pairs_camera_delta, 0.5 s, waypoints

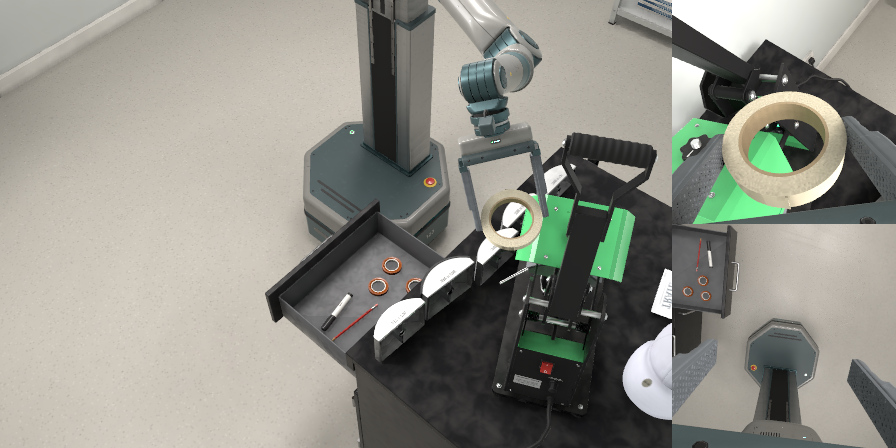R -271 -682 1494, 7 61 79, -71 -52 47, 128. L 327 -14 1364, 26 93 26, -96 21 18, 111. Camera 1767, -7 -61 -79

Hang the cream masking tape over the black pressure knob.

R: position x=+0 y=+0 z=+0 rotation rx=-0.1 ry=+0.1 rz=+0.0 | L: position x=+109 y=-20 z=-55 rotation rx=+7.8 ry=-2.0 rz=-13.7 grip=-18
